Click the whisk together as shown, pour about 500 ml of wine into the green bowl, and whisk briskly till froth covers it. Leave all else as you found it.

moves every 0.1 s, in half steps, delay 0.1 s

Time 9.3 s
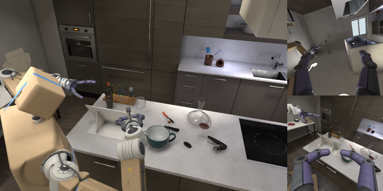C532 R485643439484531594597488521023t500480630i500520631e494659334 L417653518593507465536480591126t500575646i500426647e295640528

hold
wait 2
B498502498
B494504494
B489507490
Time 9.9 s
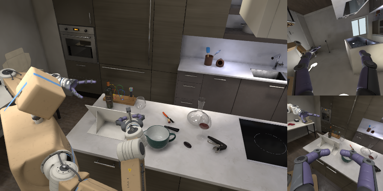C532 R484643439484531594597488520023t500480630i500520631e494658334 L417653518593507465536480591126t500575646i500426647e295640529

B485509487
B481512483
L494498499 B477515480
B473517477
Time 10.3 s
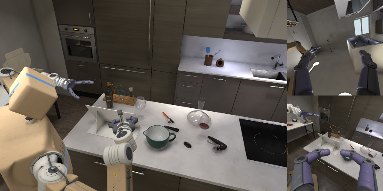C532 R476643434488531594598488516023t500480630i500520631e483658329 L412653516592507461540480590126t500575646i500426647e291640531

B470520473
B466523470
B463525467
B460526464
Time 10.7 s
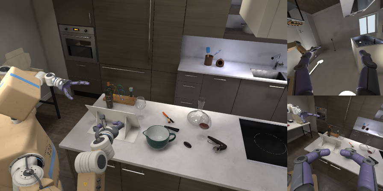C532 R461643426496531595599488508023t500480630i500520631e460658322 L404653514588507453547480586126t500575646i500426647e285640538

B457529461
B454531459
B452533457
B451534456
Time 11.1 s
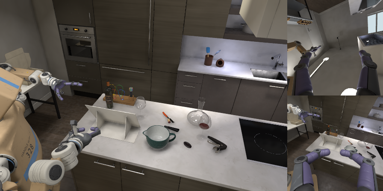C532 R438643417508531595599488496023t500480630i500520631e426658314 L392653511582507443557480580126t500575646i500426647e277640549

B450534454
B448535453
B445538451
B446537451
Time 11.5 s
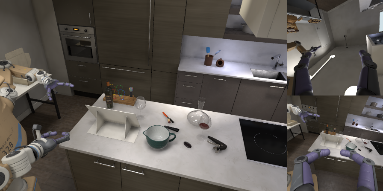C532 R410643410521531593598488482023t500480630i500520631e384658310 L378653509573507432568480571126t500575646i500426647e270641563

B447537451
B445538450
B445538451
B446537451
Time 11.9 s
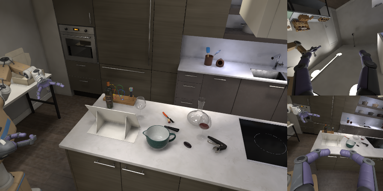C532 R380643407534531589594488468023t500480630i500520631e340659312 L362653510562507422578480560126t500575646i500426647e264641579

B447536452
B448536453
B449535454
B451533456
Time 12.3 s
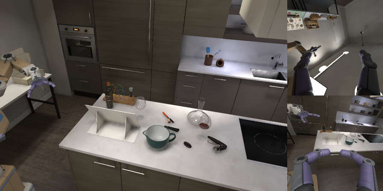C532 R350643408547531583588488455023t500480630i500520631e297659320 L348653513550507414585480548126t500575646i500426647e260641596

B454531459
B456530460
B460528463
B462526466
